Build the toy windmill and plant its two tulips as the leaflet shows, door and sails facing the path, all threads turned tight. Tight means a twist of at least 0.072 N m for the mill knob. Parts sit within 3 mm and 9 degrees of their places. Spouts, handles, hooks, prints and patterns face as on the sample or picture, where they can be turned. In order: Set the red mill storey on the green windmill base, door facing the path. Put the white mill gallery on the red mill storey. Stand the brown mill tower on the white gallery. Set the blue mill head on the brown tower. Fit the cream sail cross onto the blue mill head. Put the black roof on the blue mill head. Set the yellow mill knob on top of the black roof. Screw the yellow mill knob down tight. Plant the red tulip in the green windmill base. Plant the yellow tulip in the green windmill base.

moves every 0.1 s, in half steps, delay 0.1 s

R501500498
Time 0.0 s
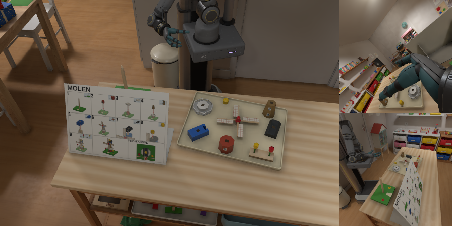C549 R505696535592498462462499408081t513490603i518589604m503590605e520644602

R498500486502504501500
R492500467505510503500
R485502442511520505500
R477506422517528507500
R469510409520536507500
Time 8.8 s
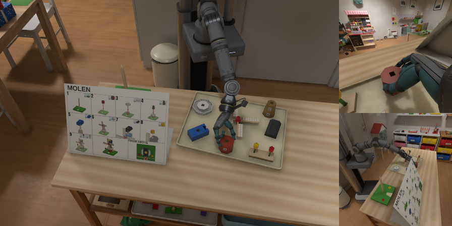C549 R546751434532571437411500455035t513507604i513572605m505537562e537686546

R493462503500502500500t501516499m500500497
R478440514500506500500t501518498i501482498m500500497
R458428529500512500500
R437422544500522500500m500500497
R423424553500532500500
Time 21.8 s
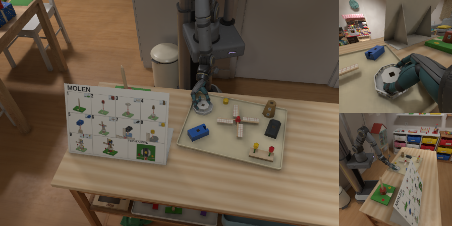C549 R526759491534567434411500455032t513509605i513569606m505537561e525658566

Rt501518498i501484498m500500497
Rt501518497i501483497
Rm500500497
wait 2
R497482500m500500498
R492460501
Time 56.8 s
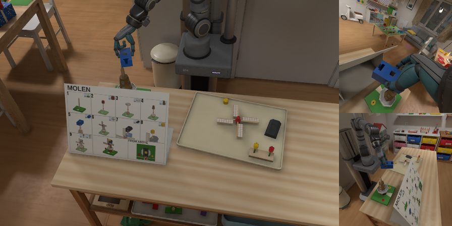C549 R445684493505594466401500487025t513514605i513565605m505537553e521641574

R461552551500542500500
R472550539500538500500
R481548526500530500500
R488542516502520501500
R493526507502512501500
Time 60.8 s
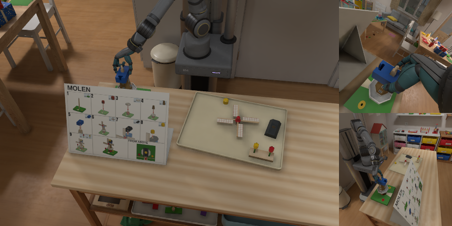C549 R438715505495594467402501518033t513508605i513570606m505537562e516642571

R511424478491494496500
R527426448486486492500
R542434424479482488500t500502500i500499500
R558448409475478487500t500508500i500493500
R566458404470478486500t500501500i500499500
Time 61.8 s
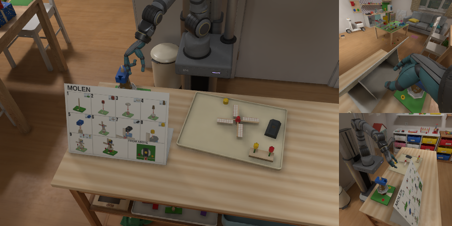C549 R460691475520578440402517490023t513514605i513564606m505537562e520641572

R588472418466482486500t500509498i501491498m500500499
R591472420464482484500t500501500i500498500m500500501
R596472424464484484500t500506499i500493499m500500499
R598472428463486483500t499498501i499503501m500500501
R603470431463488483500t500498501
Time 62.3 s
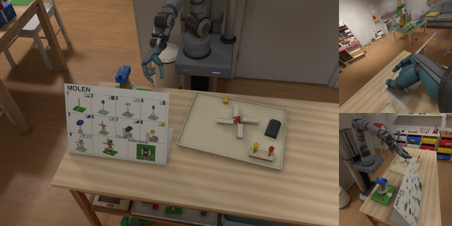C549 R481684455537556426407523471014t513520604i513557605m505537562e519642570

R604472437461492482500
R607474439461494479500i500502500
R610480446461500479500
R612486452461504479500
R614500464463510479500
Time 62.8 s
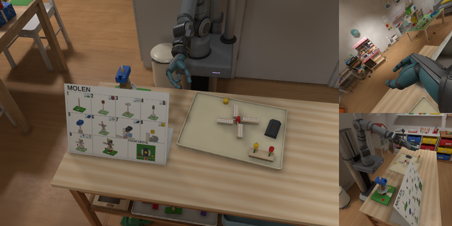C549 R506677440547526416413525458017t513518605i513560605m505537563e519642567

R614518478466518478500
R608542496474526481500
R600566517484534488500
R588584535493536495500
R576594549502536501500
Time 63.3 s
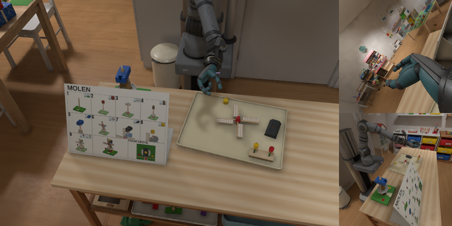C549 R531682436535498406410528466018t513518605i513560605m505537563e519645557

R564598555508532506500
R558598561513530509500
R551596563515528513500
R548596566516526516500
R547596568517524517500e536552435
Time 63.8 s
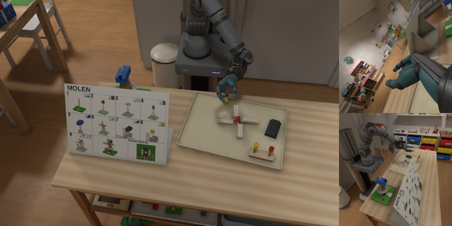C549 R546705449511505401403525491018t513518605i513560605m505537563e524651543

R547596568519522518500
R545598564519520521500
R546598560519518521500
R544598549516514519500e571572459
R539594538513512516500e573568473
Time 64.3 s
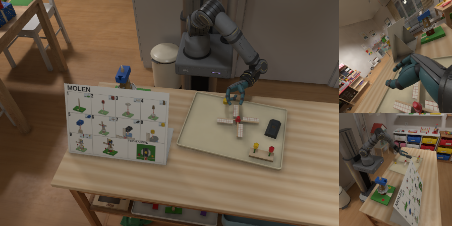C549 R557728464492520402401509510018t513518605i513560605m505537563e535665529

R531580522509508511500e566556486
R520560509e551540497
R509534501e529520501
hold
R498502499
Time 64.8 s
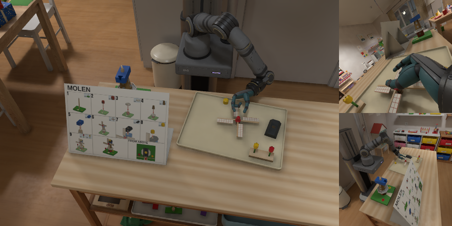C549 R563745469484525405401500517018t513518605i513560605m505537563e548677525

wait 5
R497498498
hold
hold
hold
R496518495
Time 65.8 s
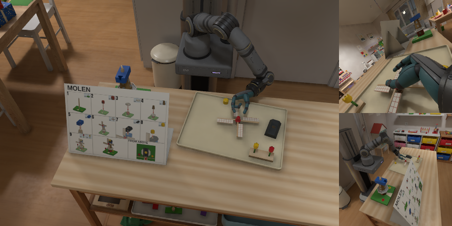C549 R563745469484526405401500516018t513518605i513560605m505537563e548677525

R495534489t500505500i500497500
R495542487t500507500i500495500
R496534488t500507500i500495500
R499522492t500506500i500495500
R498510496t500506500i500495500
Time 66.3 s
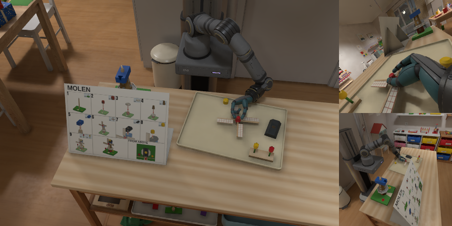C549 R563752467484525405401500517009t513525605i513556605m505537563e550682523

Rt500506500i501495500
Rt500502499i500498499
Rt500507497i501493498m500500499
R497496500t501513495i502487496m500500497
R496482499t501517493i502484494
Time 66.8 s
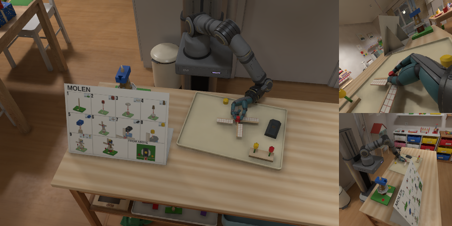C549 R563753466484526405401500516004t513528605i513553605m505537562e550683523

R490464500503500500500t501516494m500500497
R472448502507498500500i503484494m500500497
R449440503514498498500
R422438503525496496500m500500497
R399440507535496496500
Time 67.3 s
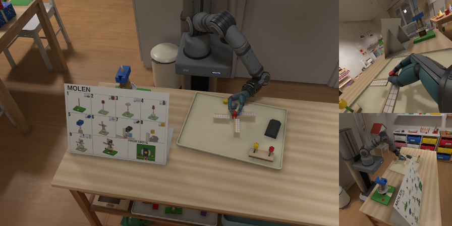C549 R557744467486531406401500515003t513529604i513552605m506537558e545674525

R385446509541494495500
R380450510542494496500m500500498
R378452509542494496500
R377454511542494496500
R377454511542494496500t502516494m500501498
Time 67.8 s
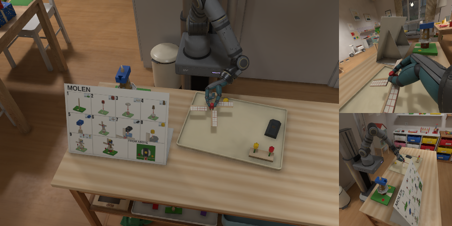C549 R531733469492560420401500510003t513529604i513552605m506537554e526652542

R378456509544494497500
R378456509544496497500
R380456510544496497500
R380456510543498499500
R380456510543498499500
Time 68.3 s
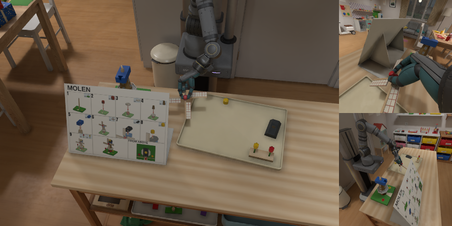C549 R500723473497585448400500507003t513529604i513552605m506538553e521643564

R380458510544498500500
R380458513546498498500
R380460513546500498500
R381460516544502497500
R381462516544504497500t503515494
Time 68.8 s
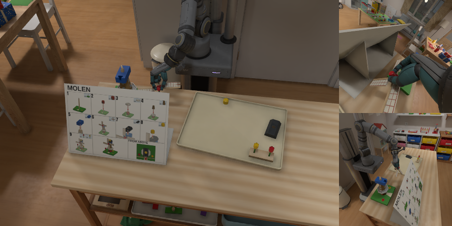C549 R475714477498597477400500507003t513529604i513552605m506538553e517643562

R381464519544506497500
R380470520544508497500
R382476521541510497500
R386486522540512496500
R397496520534512497500
